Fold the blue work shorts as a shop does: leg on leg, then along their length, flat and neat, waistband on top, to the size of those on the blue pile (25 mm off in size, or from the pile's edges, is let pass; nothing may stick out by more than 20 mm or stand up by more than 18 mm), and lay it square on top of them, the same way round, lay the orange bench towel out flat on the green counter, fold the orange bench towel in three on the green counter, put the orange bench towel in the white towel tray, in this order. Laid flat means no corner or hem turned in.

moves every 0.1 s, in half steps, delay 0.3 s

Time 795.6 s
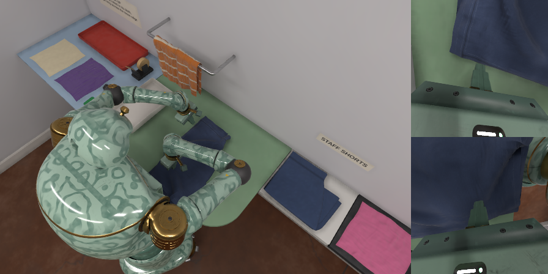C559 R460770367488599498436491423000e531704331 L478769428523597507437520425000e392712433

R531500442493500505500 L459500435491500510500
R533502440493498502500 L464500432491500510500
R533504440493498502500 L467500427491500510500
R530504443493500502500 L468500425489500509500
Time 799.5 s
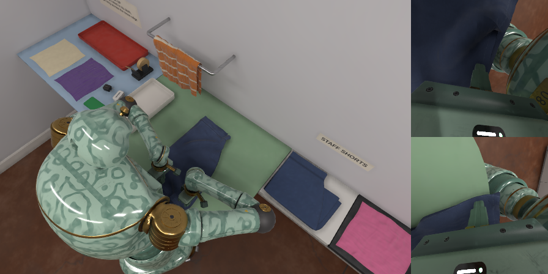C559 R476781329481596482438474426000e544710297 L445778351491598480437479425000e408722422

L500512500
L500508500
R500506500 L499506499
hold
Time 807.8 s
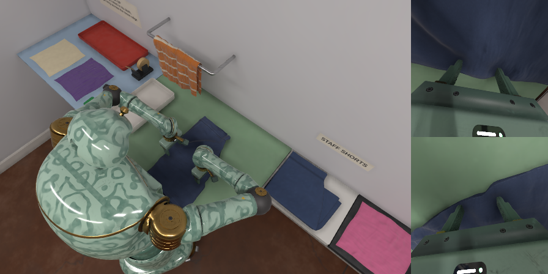C559 R495781363501600501433501426075e542706310 L456781398501600501433501426073e392714432

L499504501500500500497
R501504499500500500497
L500504500501500501497
R501504499500500500497
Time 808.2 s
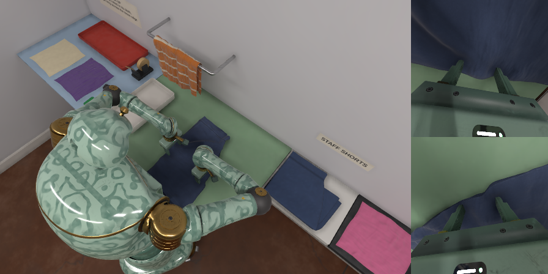C559 R495781363501600501433501426070e542706310 L456781398501600501433501426068e392714432

L500506500500500500497
R500506500500502500497
L499504501500500500497
R501504499499500499497
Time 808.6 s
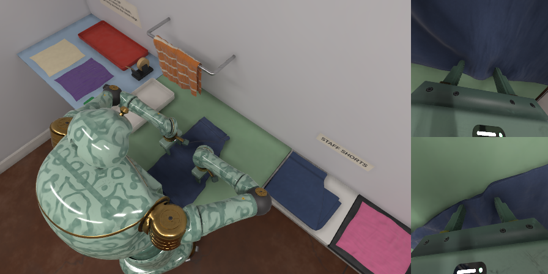C559 R495781363500600501433501425066e542706310 L456781398500600501433501426063e392714432

L499506501500500500497
R501506499500500500497
L499504501500500500497
R501504499500500500497
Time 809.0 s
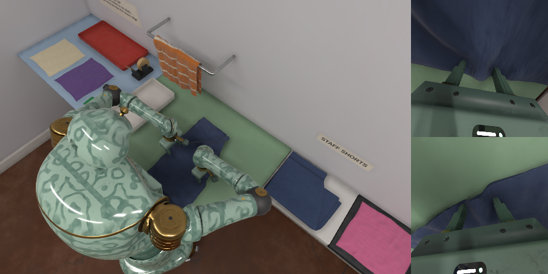C559 R495781363501600501433501426061e542706310 L456781398501600501433501426058e392714432

L500506500501500501497
R501506499499500499497
L499506499499500501497
R501504499500500500497 L499504501
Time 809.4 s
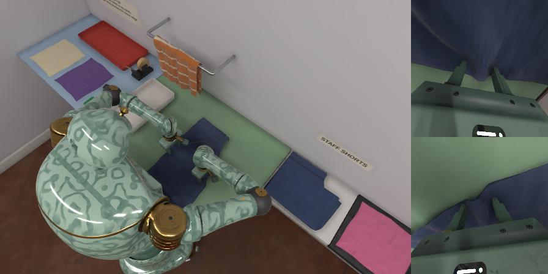C559 R495781363500600501433501426056e542706310 L456781398501600501433501426054e392714432

L499504501500500500497
R501506499500500500497
L499506499500498500497
R501504499499500499497
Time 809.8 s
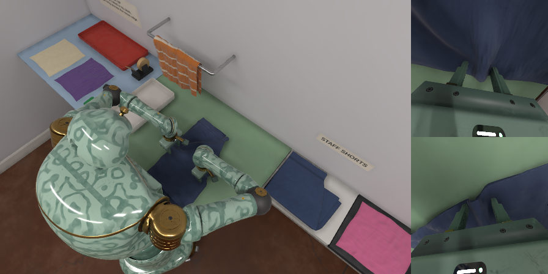C559 R495781363500600501433501426052e542706310 L456781398500600501433501426049e392714432

L500506500500500500497
R500506500500500500497
L499504501499500501497
R501506499500500500497
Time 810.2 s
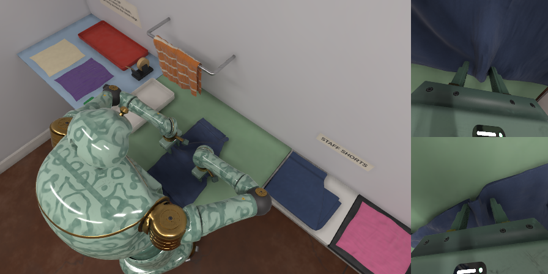C559 R495781363501600501433501426048e542706310 L456781398501600501433501426044e392714432

L499506501501500501497
R500504497499500499497
L499506499500500500497
R501506499500500500497
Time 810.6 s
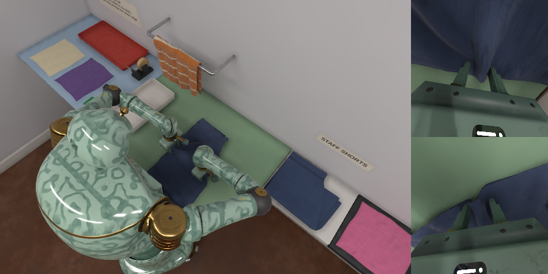C559 R495781363500600501433501426043e542706310 L456781398500600501433501426040e392714432

L499504501500500500497
R501504499500500500497
L500506500499500501497
R500506500499500499497
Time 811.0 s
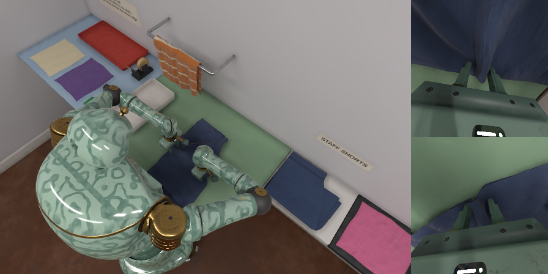C559 R495781363501600501433501426039e542706310 L456781398501600501433501426035e392714432

L499506501500500500497
R501506499500500500497
L497504500501500501497
R501504499499500501497
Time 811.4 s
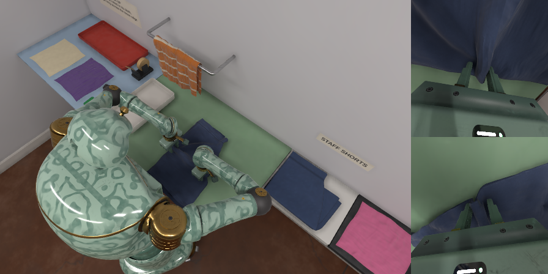C559 R495781363501600501433501426034e541706310 L456781398501600501433501426031e392714432

L500506500500500500497
R501506499499502499497
L499506501499500501497
R501506499500500500497
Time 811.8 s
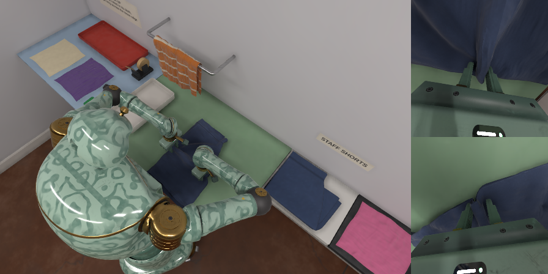C559 R495781363500600501433501425031e542706310 L456781398501600501433501426027e392714432

L500504500500500500497
R500504497500500500497
L497506500500500500497
R501506499499500499497
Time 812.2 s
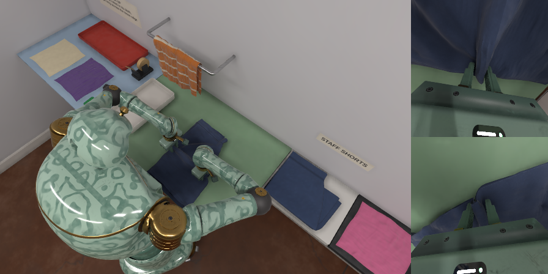C559 R495781363500600501433501426027e542706310 L456781398500600501433501426023e392714432

L500506500501498501497
R501506499500500500497
L499506501499500501497
R501504499500500500497
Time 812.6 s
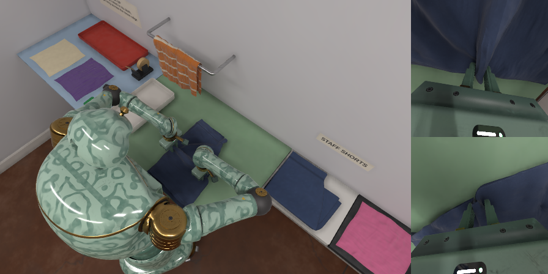C559 R495781363501600501433501426024e542706310 L456781398501600501433501426020e392714432

L499504501500500500497
R501506499499500499497
L500506500500500500497
R501506499500500500497
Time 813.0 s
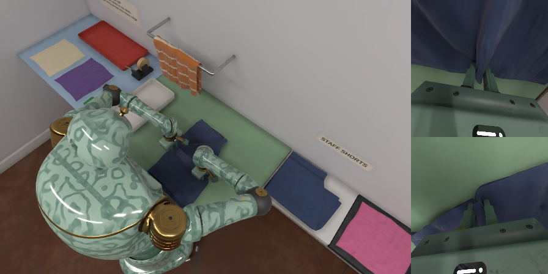C559 R495781363501600501433501426021e542706310 L456781398500600501433501426017e392714432

R501506499499500501497 L499506501501500501497
R501504499499500501497 L499506501501500501497
R500506500499500499497 L500506500500500500497
R500506500499500499497
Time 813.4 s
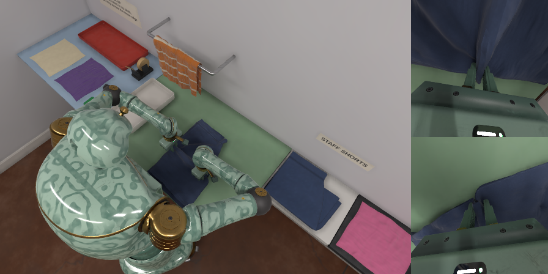C559 R495781363501600501433501426020e542706310 L456781398501600501433501426015e392714432

L499504501500500500497
R501504499500500500497 L499504501499500501497
L500506500499500501497
R501506499500500500497
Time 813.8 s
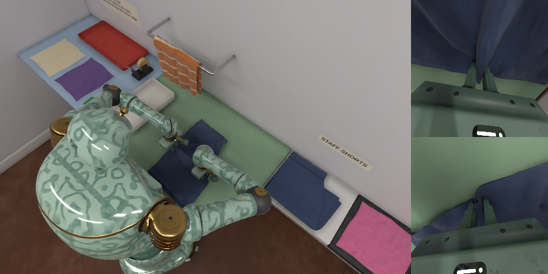C559 R495781363501600501433501426019e541706310 L456781398501600501433501426015e392714432

L499506501501500501497
R501506499500500500497 L499506501500500500497
R501506499500500500497 L499504501500500500500
R501506499499500499497 L499506501500500500497
R501504499499500499497 L500506500500500500497
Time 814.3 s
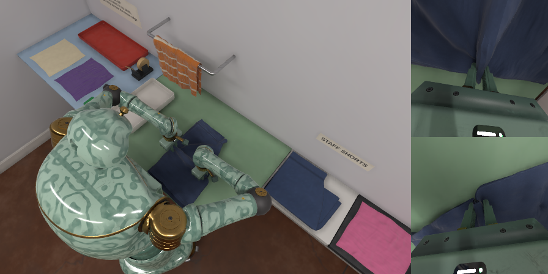C559 R495781363500600501433501426019e542706310 L456781398500600501433501426014e392713432

R501504499500500500497
R501506499500500500497
hold
R501506499499500499497
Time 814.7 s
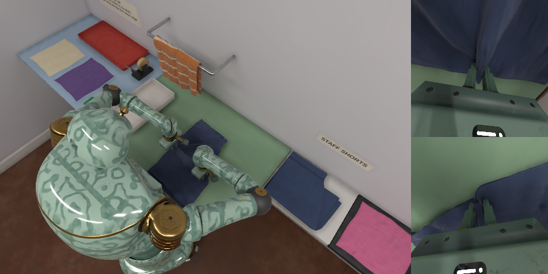C559 R495781363501600501433501426018e542706310 L456781398501600501433501426014e392714432

R501506499500500500497
R501504499500500500500
L500504500
R501506499499500499497
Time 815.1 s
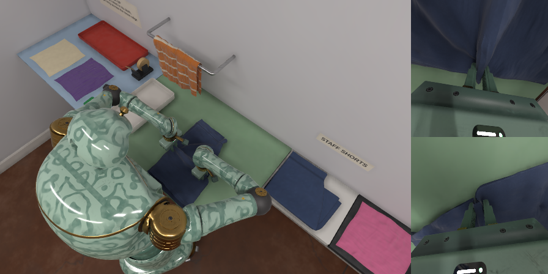C559 R495781363501600501433501426018e542706310 L456781398501600501433501426014e392714432

L499506501501500501497
R501506499500500500500
R501506499500500500497 L500504500
hold
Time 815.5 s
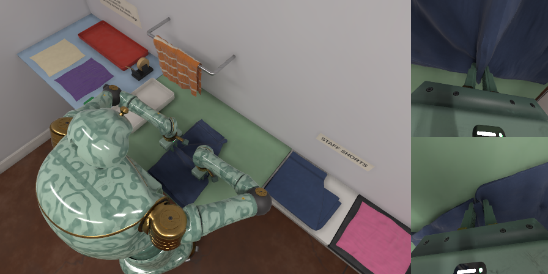C559 R495781363501600501433501426018e542706310 L456781398501600501433501426014e392713432

L499506501500500500497
hold
R501504499
hold
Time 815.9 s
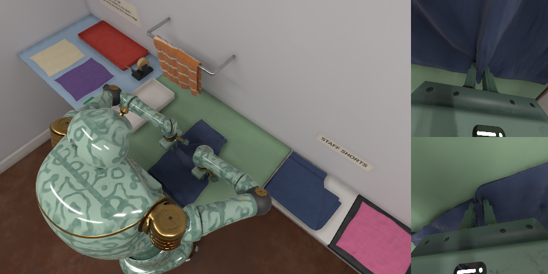C559 R495781363501600501433501426018e542706310 L456781398500600501433501426014e393713432

R501506499500500500497
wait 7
L500504500
hold
L499506501500500500497
hold
hold
hold
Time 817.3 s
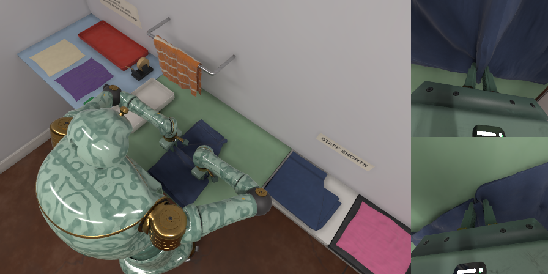C559 R495781363500600501433501426018e542706310 L456781398501600501433501426014e392713432

hold
R501504499499500499490 L500506500499500501490
L500504500
R501506499500500500493 L499504501500500500494
R501506499500500500493 L500504500500500500494
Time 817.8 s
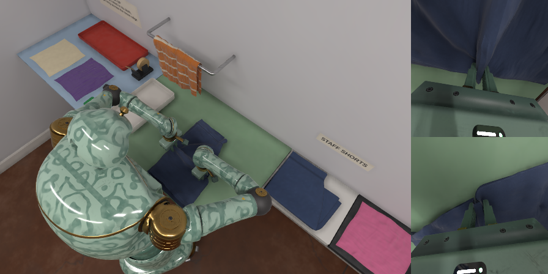C559 R495781363501600501433501426015e542706310 L456781398500600501433501426012e392713432

R501504499500500500493 L500504500501500501494
hold
L500506500500500500500
hold
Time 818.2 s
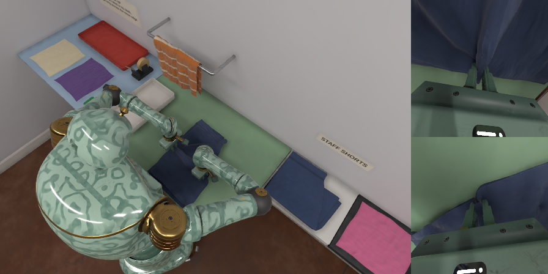C559 R495781363500600501433501426014e542706310 L456781398500600501433501426012e393713432

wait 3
R501498499499500499500 L500498500
R500492500 L500490500
R499482499 L500478500
R499470499 L501466499
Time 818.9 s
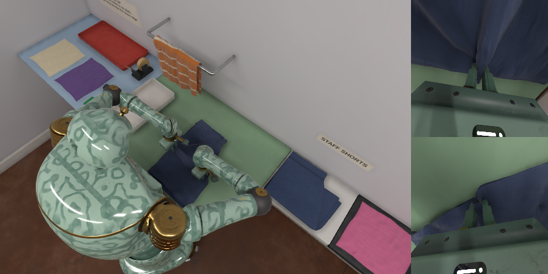C559 R495780363500600501433501426014e542705310 L456781398500600501433501426012e393713432

R499460499 L501458499
R500456500500502497500 L501456499500500497500
R500454500501500496500 L500454500503500497500
R499454501504500496500 L500452500504500496500
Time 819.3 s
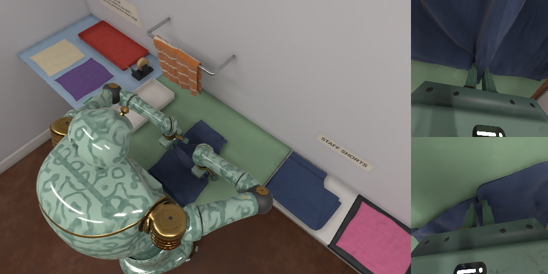C559 R495776363501600501433501426013e543702310 L457776398500600501433501426012e393709433

R501454501507500495500 L500452500505498494500
R503452503505498494500 L500452500507498495500
R503452503505498494500 L501452501507500495500
R502454504505500494500 L501454501505500494500
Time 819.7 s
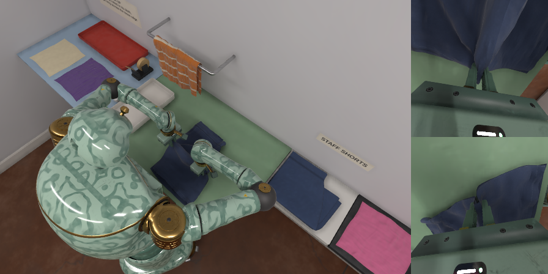C559 R495766363504600503433505426013e544695311 L457766398503600503433505426012e393703435

R503454503505500494500 L501454501505498494500
R503452503505498494500 L501452501507498495500
R503452503507498495500 L501452501507500495500
R504452504507500495500 L501452501505500494500
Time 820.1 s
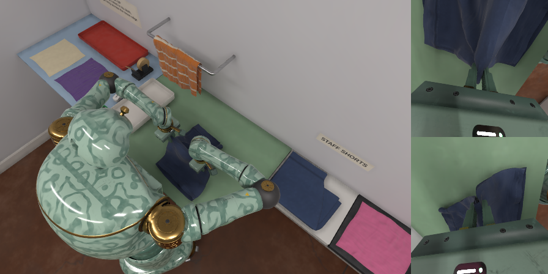C559 R496755364508599508434511426013e545687312 L457756399508599508434511426012e393695437

R502452504505500494500 L501452501507500493500
R502454504507498493500 L501452501508498494500e503470503
R504454504510498492500 L501452501508498494500
R504452504510500492500 L501452501510500492500
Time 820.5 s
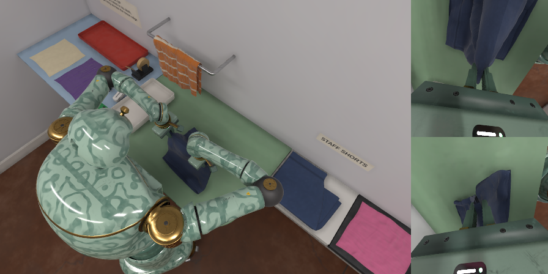C559 R497745365512598513435517426013e545679311 L458745399512598513435517426012e394687438

R503452506507500493500 L501452501510500492500
R503452506507498493500 L503454503510498492500
R506452505510498492500 L503454503510498492500
R506452505510500492500 L503452503508500494500
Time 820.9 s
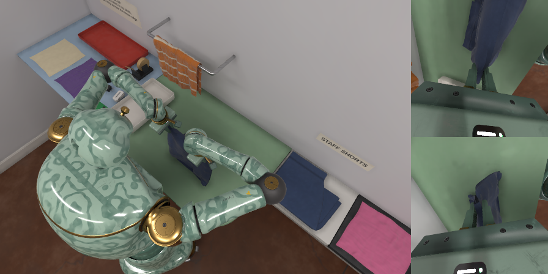C559 R498734366517597519437526427013e545672311 L458735400517597519437526427012e394680438

R506452505510500492500 L503450503508500494500
R505454507508498491500 L502452504508498491500
R505458507507498493500e496480496 L502458504508498491500
R503462506507500495500 L501462501507500495500
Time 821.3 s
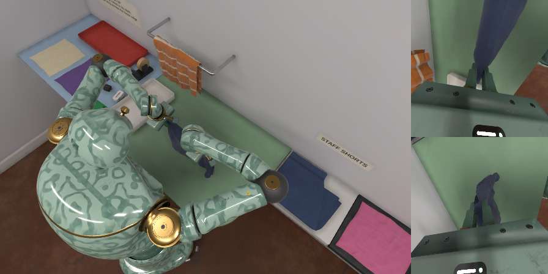C559 R499724367522594526439534428013e544664309 L459724401522594526439534428012e394671437

R504472504506500497500 L501470501506500497500
R503480503504500496500 L501480501
L500490500503500497500
R499496499
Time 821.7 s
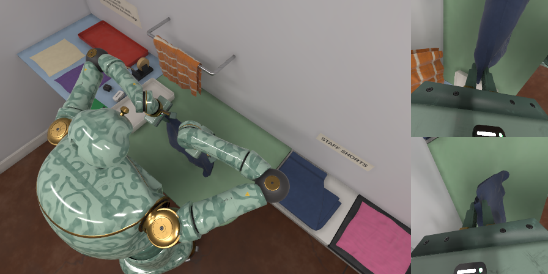C559 R500715369526591531441541430013e543660307 L459716401526591531441540430012e393665436

hold
hold
hold
hold
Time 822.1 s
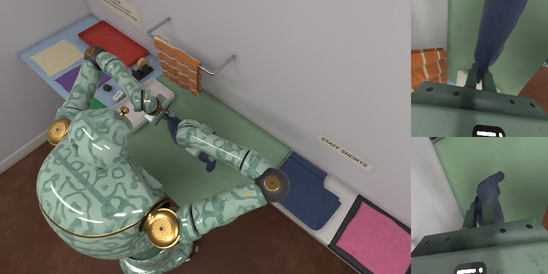C559 R500714369528591532442542430013e543659307 L460714402527591532442542430012e393664436

hold
hold
hold
hold
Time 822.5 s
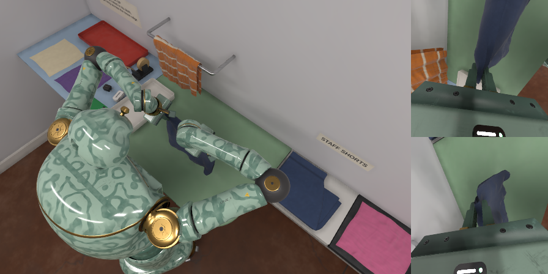C559 R500714369528591532442542430013e543659307 L460714402527591532442542430012e393664436

hold
hold
R504496504 L503494506
R509492511504500498500 L509492511503500497500
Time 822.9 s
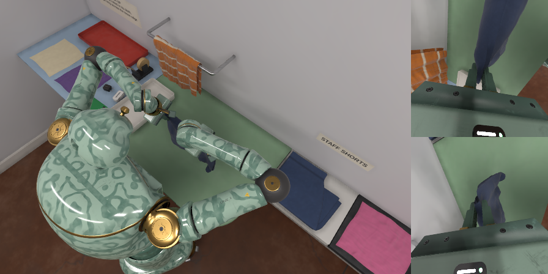C559 R500714369528591532442542430013e543659307 L460714402527591532442542430012e393664436

R514488518506500497500 L514490518504500496500e500506500
R518486522505500494500 L518486522507498495500e503510503
R521484527510500492500 L521482527508498494500e501506501
R526482531510500492500 L524482530510500492500
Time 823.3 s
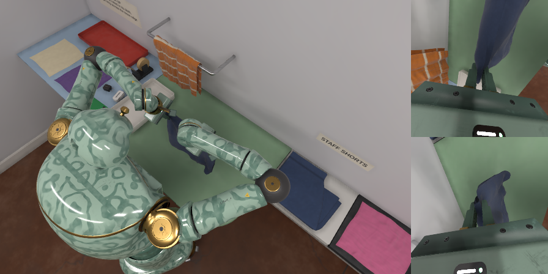C559 R501713371528590533442544431013e543660307 L461713403528590533442544431012e393664436

R525482529508500494500 L524482527510500492500
R521486524508500494500 L520486523507500493500
R515488519505500494500 L514488518505500494500
R510492512504500496500 L508490512
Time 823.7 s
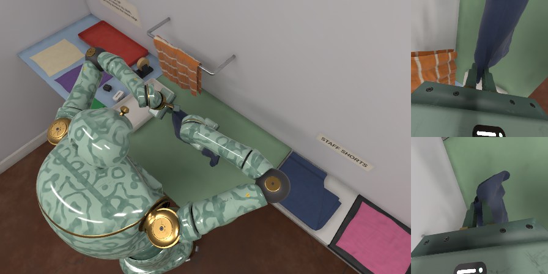C559 R507709377533587538444550434013e543660307 L466710410532587539445550433012e393666436

R503494506 L503494506503500497500
hold
hold
L500498500
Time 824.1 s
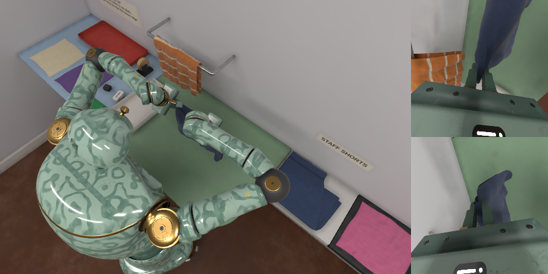C559 R510708381535584541446554436013e543661308 L469708413535584541446554435012e393666437

hold
B500497500
B501491500
B502484500
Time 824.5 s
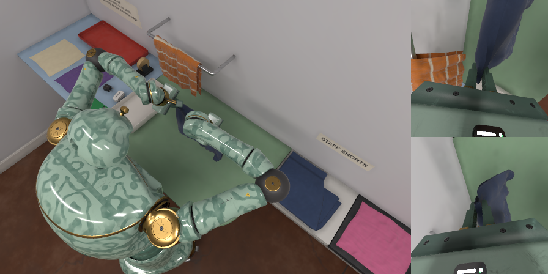C559 R510707381535584541446554436013e543661308 L469708413535584542447554435012e393667437

R504500496 B502477500
B503470500
B504464500
B504458500
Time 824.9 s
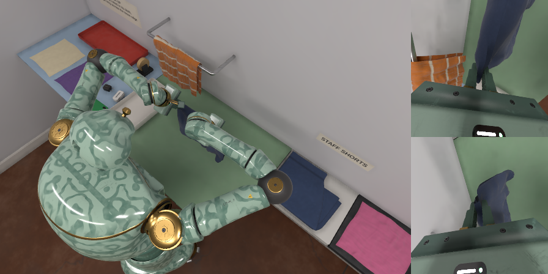C559 R514707378536584541446554436013e548661304 L473708411535584542447554435012e399667433

B504452500
B505447501
B506444501
B506441500
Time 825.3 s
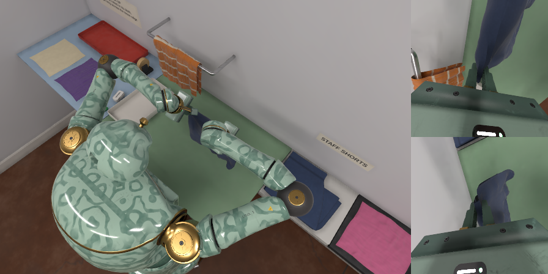C559 R528707369536584541446554436013e563661294 L487708402535584542447554435012e414667423

B506439500
B506437500
B506436500
B506436500
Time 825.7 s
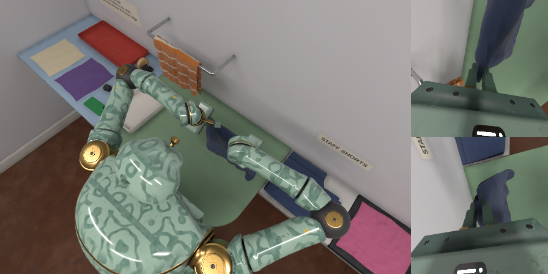C559 R549707355535584541446554436013e585661280 L508708388535584542447554435012e435667409

B506437500
B506440500
B506442501
B506445501
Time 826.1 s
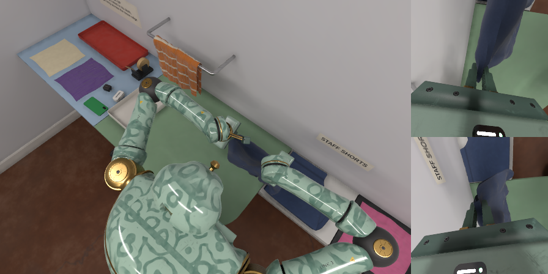C559 R572707339535584541446554436013e608661264 L532708372535584542447554435012e458667393

B505450500
B504455500
L496498499500500500500 B504460500
B503466500
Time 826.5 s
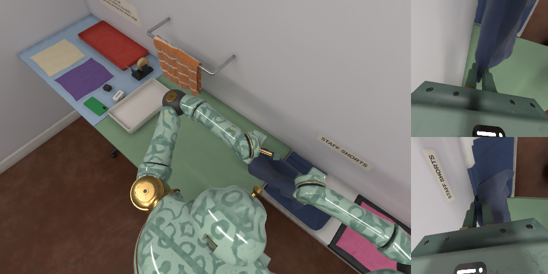C559 R593707325535584541446554435013e629661251 L553708358535584542447554435012e478667379

B502473500
B502480500
B502487500
B501494500
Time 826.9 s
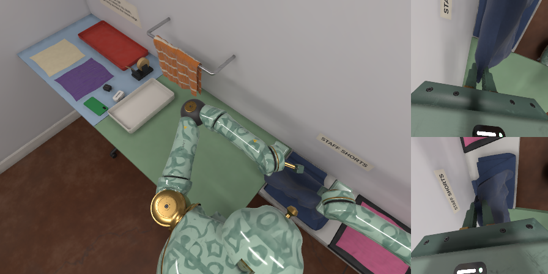C559 R607708316535584541446554435013e641661243 L567708348535584542447554435012e491666371

hold
hold
L497498500
hold
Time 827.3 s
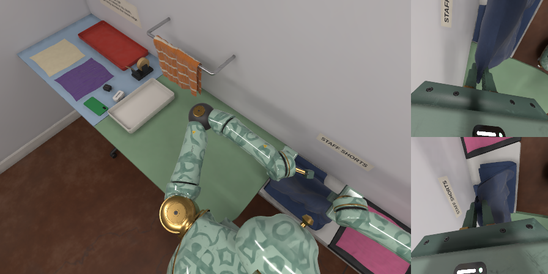C559 R611708313535584541446554435013e644661241 L571708346535584542447554435012e494666369

hold
hold
hold
hold
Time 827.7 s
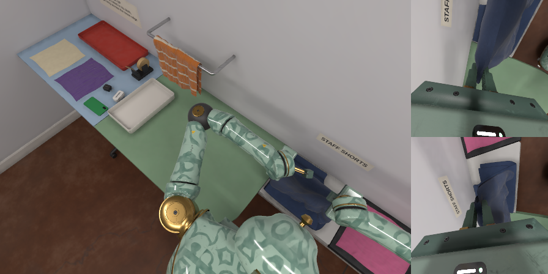C559 R611707314535584541446554435013e644661241 L570708346535584542447554435012e494666369

hold
hold
hold
hold
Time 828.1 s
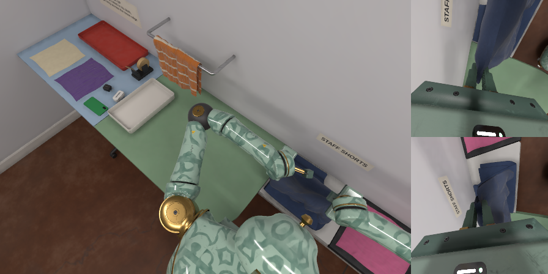C559 R611707314535584541446554435013e644661241 L570708346535584542447554435012e494666369

R504498504501500499500 L504498504501500499500
R510498509 L510498509
R518500516503500497500 L519500517503500497500
R525500523506502497500 L525498523506502497500
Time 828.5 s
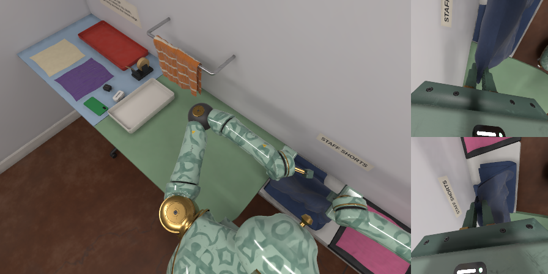C559 R611707314535584541446554436013e644661241 L570708346535584542447554435012e494667369

R531498528507502495500 L528498528507502495500
R534498531507500495500 L533498532505500494500
R534498531507500495500 L536498532507500493500
R536498532507502495500 L536498532508502494500
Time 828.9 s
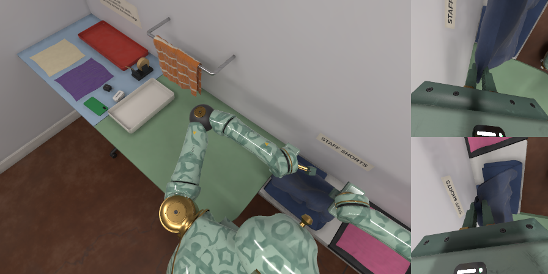C559 R616708318537582543447557437013e645664241 L575708351536582544447557437012e496670369

R536498532507502493500 L536498532507502495500
R534500531507500493500 L534498534505502494500
R534500531507500495500 L534498534507502493500
R536498532507500495500 L536498532507502493500
